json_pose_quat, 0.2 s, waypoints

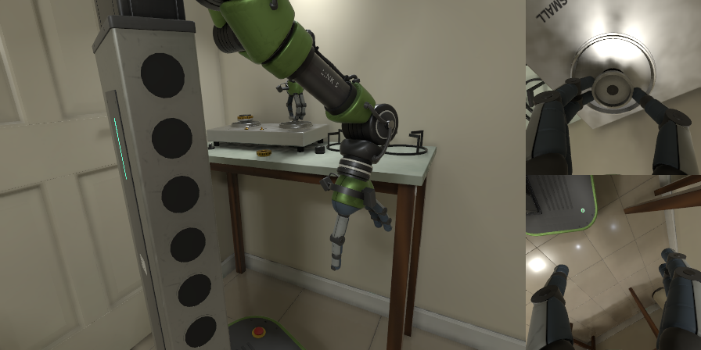R 193 -238 751, 25 0 -97, 97 0 25, 126, tips 0 -75 146, 12 74 147, -12 74 147. L 565 400 945, -1 0 -100, 22 98 0, 50, tips 0 34 145, 12 -34 147, -12 -33 147. Base. Camera -250 -578 1056, 52 81 -28, 83 -56 -6
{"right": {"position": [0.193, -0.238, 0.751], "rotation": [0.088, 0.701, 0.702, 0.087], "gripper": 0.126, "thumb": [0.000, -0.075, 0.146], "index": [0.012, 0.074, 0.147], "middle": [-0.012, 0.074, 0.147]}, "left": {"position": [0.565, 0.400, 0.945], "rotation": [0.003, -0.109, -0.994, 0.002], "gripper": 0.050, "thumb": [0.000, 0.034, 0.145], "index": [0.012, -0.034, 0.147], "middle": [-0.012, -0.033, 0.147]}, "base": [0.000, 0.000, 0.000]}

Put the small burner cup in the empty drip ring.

{"left": {"position": [0.565, 0.400, 0.938], "rotation": [0.003, -0.109, -0.994, 0.001], "gripper": 0.035, "thumb": [0.000, 0.018, 0.142], "index": [0.012, -0.020, 0.144], "middle": [-0.012, -0.020, 0.145]}}
